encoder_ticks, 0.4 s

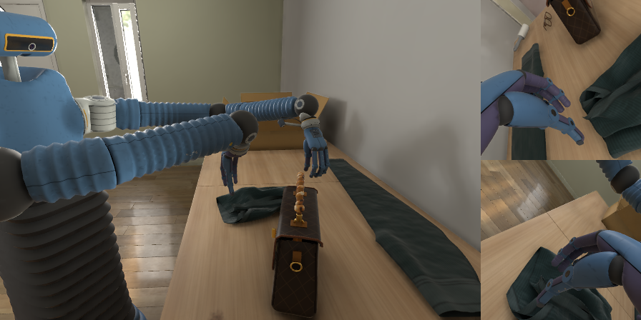R joints 96 3 -87 77 124 -75 -65, 647 273 917, -2 1 -100, -70 71 2, 48, tips 15 10 144, 23 73 142, 6 73 142, -11 74 138. L joints 83 62 -67 80 98 -71 -31, 825 527 916, -4 5 -100, -70 71 6, 43, tips 15 -13 144, 23 -71 142, 6 -72 142, -10 -71 137. Torso joints 275. Camera 1073 -352 1267, -49 80 -33, 85 52 -2
3141,2087,1054,2922,3454,1195,1305,48,15,10,144,23,73,142,6,73,142,-11,74,138,2992,2750,1287,2956,3162,1241,1700,43,15,-13,144,23,-71,142,6,-72,142,-10,-71,137,275

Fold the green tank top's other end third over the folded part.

3116,2057,1040,2904,3434,1224,1299,46,15,11,144,23,72,142,6,72,142,-11,73,138,2969,2738,1275,2964,3146,1274,1710,36,15,-20,145,23,-67,141,6,-70,141,-11,-70,137,273
